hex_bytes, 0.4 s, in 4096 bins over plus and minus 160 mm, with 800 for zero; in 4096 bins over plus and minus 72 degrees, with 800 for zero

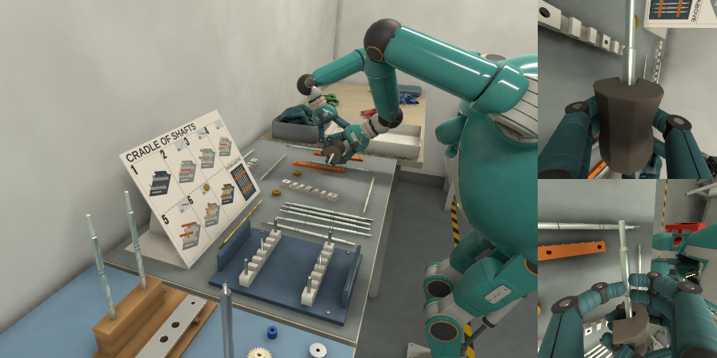R 255 429 1181, 52 82 -24, 77 -57 -30, 3, tips 0 -11 129, 12 9 130, -12 9 131. L 203 444 1107, -71 65 27, -60 -76 24, 12, tips 0 16 146, 12 -14 147, -12 -13 147. Base. Camera 554, 0 43 90, 100 -1 0

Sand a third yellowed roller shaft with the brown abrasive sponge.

8008008008658017FEFF4800800800800800800800800800BEE7E68048607F8800FEE800800800800800800800800800800800800
